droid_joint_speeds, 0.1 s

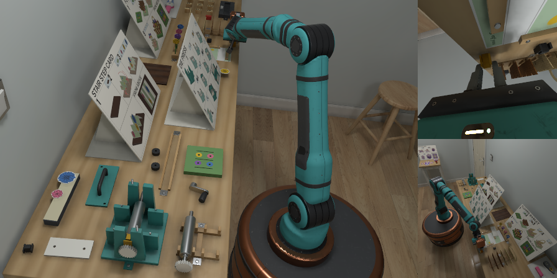R joints 86 20 95 -46 27 61, 55 -915 835, -28 -69 -67, 93 -38 0, 22. Camera 801 752 1783, -28 -69 -66, -95 30 9

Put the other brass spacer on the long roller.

[0.00, -0.07, -0.14, 0.27, 0.14, -0.31, 1.00]
